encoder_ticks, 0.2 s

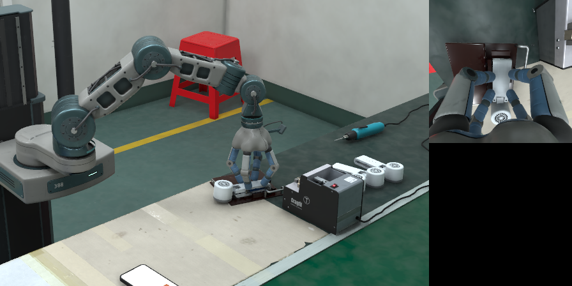R joints -4 -56 44 73 12 62 111, 505 407 48, 10 -3 -99, 47 -88 8, 40, tips 0 -28 157, 35 0 157, 0 32 159, -30 0 158. Torso joints 477. Camera 1705 -871 964, -66 62 -42, 68 74 3
2004,1412,2544,2879,2188,2749,3309,40,0,-28,157,35,0,157,0,32,159,-30,0,158,477

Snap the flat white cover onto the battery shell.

2009,1428,2551,2867,2139,2760,3325,25,0,-15,152,17,0,151,0,9,149,-10,0,149,477
